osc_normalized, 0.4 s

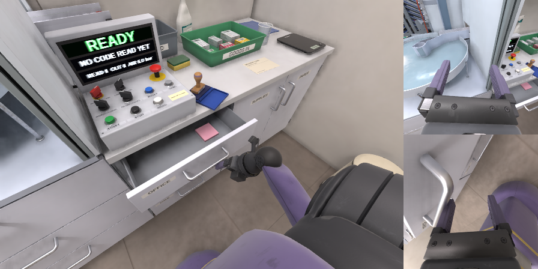R 290 -264 658, 47 21 -85, -66 -56 -50, 56. L 375 216 1154, 95 -30 -7, -31 -94 -16, 68. Camera 127 -44 1162, 52 -37 -77, -58 -81 0

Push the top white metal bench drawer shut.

[0.522, 0.000, -0.001, 0.000, 0.000, -0.001, -0.65, 0.000, -0.001, 0.001, 0.000, 0.000, -0.001, -1.00]
